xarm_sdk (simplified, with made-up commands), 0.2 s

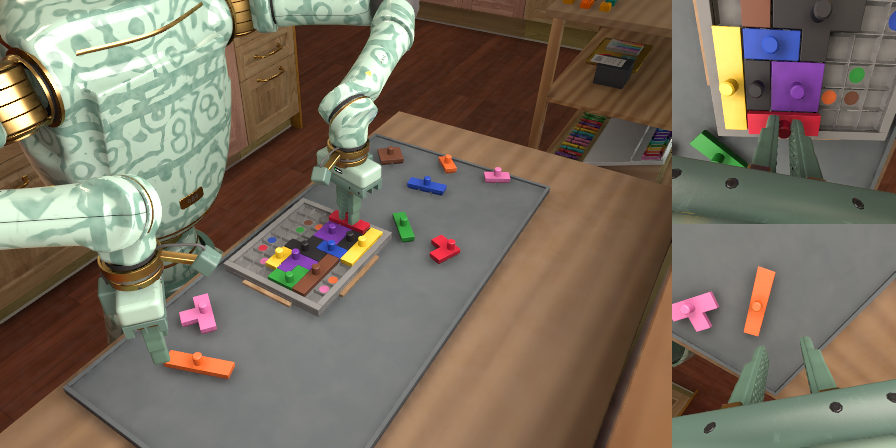R 445 -315 916, 0 0 -100, 78 -62 0, 34. L 451 108 850, -1 0 -100, -98 18 1, 12. Base. Camera 929 -578 1491, -47 63 -62, 82 57 -3
right.set_servo_cartesian([445.4, -314.9, 916.0, -179.7, 0.1, 51.6])
right.set_gripper_position(266)
left.set_servo_cartesian([451.2, 107.6, 850.1, 179.2, -0.1, -100.2])
left.set_gripper_position(96)
base.move(0.0, 0.0, 0.0)

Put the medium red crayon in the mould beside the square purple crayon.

right.set_servo_cartesian([445.2, -314.8, 916.1, -179.8, 0.1, 51.6])
left.set_servo_cartesian([452.6, 105.8, 845.5, 179.3, -0.1, -100.2])
left.set_gripper_position(76)
base.move(0.0, -0.1, 0.0)
